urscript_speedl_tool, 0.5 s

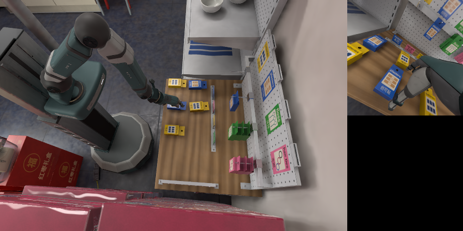R -71 920 479, 3 99 13, 99 -1 -15, 68, tips 15 -10 124, 15 103 125, 6 44 74. Base. Camera 981, -7 91 41, 100 7 0

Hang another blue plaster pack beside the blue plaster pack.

speedl(in_tool([0.015, -0.001, 0.068, 0.01, 0.00, -0.04]), a=5)
rq_move(100)
set_thumb([0.000, 0.012, 0.001])
set_index([0.000, -0.017, 0.001])
set_middle([0.000, 0.000, 0.000])
set_base([0.000, 0.000, 0.000])
